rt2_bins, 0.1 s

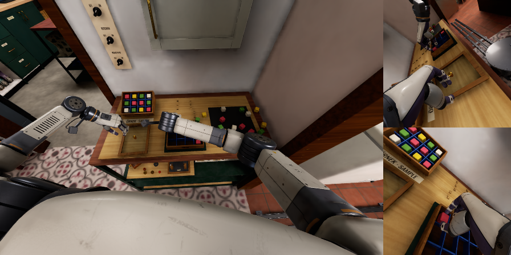R 506 203 61, 4 1 -100, 97 25 4, 11, tips 15 28 124, 15 65 126, 7 44 67, -10 41 60, -22 41 55. L 412 459 69, 0 0 -100, -32 95 0, 25, tips 14 -27 124, 24 -67 125, 7 -67 126, -10 -40 66, -21 -39 60. Base. Camera 121 15 643, 57 11 -81, 20 -98 0

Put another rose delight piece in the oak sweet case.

0 128 128 128 128 128 128 234 127 126 129 127 130 129 128 128 128 128 128 128 128 128 128 128 128 128 128 128 128 187 128 128 128 128 128 128 128 128 128 128 128 128 128 128 128 128 128 128
